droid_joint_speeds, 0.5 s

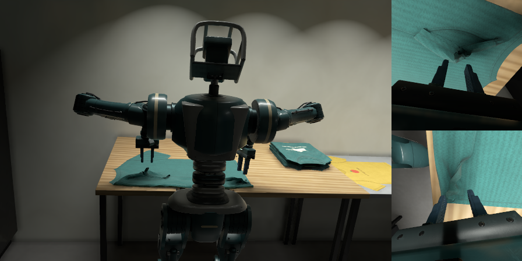R joints 98 63 -124 138 -102 67 -32, 266 -213 76, -9 7 -99, 95 29 -7, 45. L joints 97 70 -117 135 -109 71 -111, 326 257 92, 10 0 -100, -1 100 0, 36. Torso joints 448. Base. Camera -1194 193 695, 95 -11 -28, -9 -99 7

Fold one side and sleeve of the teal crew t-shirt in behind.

[-0.09, -0.02, -0.01, 0.17, -0.33, 0.11, 0.71, 0.59, -0.10, 0.09, -0.06, 0.17, -0.41, -0.06, 0.20, 0.70, 0.000, 0.000, 0.000, 0.000]
